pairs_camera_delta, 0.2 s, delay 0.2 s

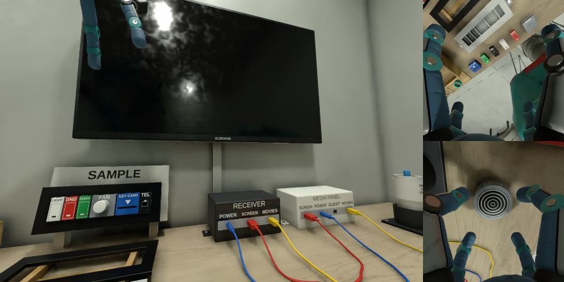R 595 173 297, 1 100 -10, -40 -9 -91, 74, tips 0 -44 123, 43 0 123, 0 44 123, -43 0 124. L -160 -131 152, 0 100 -9, 95 3 32, 126, tips 0 73 123, 73 0 123, 0 -73 123, -73 0 123. Base. Camera 218, 0 -100 9

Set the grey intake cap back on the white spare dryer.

R: position x=+1 y=+17 z=-1 rotation rx=+0.0 ry=+0.1 rz=+0.0 grip=+1 thumb thumb_x=+0 thumb_y=-1 thumb_z=+0 index index_x=+0 index_y=+0 index_z=+0 middle middle_x=+0 middle_y=+0 middle_z=+0 ring ring_x=+0 ring_y=+0 ring_z=+0 | base forward=+0 left=+0 turn_left=+0.0
